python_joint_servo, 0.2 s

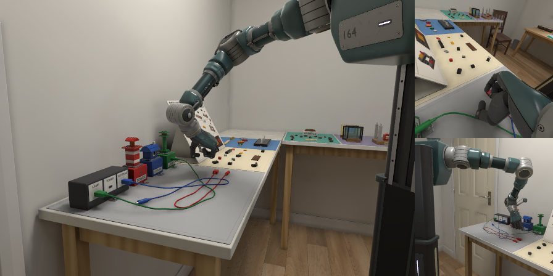R joints 69 73 -116 93 -105 89 35, 278 -508 58, 1 -43 -90, -100 -1 -1, 13, tips 17 28 107, 17 67 107, 6 44 74, -10 40 66, -21 39 60. Torso joints 829. Base. Camera 524 428 281, -27 -95 -15, -96 27 1
arm.servo_j([1.211, 1.273, -2.017, 1.616, -1.827, 1.547, 0.616])
arm.gripper.move(0.013)
arm.move_thumb(0.017, 0.028, 0.107)
arm.move_index(0.017, 0.067, 0.107)
arm.move_middle(0.006, 0.044, 0.074)
arm.move_ring(-0.010, 0.040, 0.066)
arm.move_little(-0.021, 0.039, 0.060)
torso.move(0.829)
base.move(0.000, 0.000, 0.000)

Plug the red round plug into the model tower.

arm.servo_j([1.153, 1.265, -1.976, 1.586, -1.641, 1.524, 0.806])
arm.move_thumb(0.018, 0.028, 0.107)
arm.move_middle(0.006, 0.044, 0.075)
arm.move_ring(-0.010, 0.040, 0.065)
